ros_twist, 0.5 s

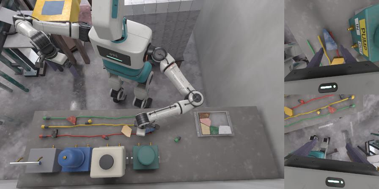R 330 -219 325, 0 0 -100, 0 -100 0, 128. L 419 284 56, -1 0 -100, 97 23 -1, 71. Camera 621 348 1120, -37 -13 -92, -37 93 2

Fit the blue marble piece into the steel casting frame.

right_twist: {linear: {x: 0.000, y: 0.000, z: 0.000}, angular: {x: 0.00, y: 0.00, z: 0.00}}
right_gripper: {position: 0.128}
left_twist: {linear: {x: 0.000, y: 0.001, z: -0.004}, angular: {x: 0.00, y: 0.00, z: 0.00}}
left_gripper: {position: 0.071}
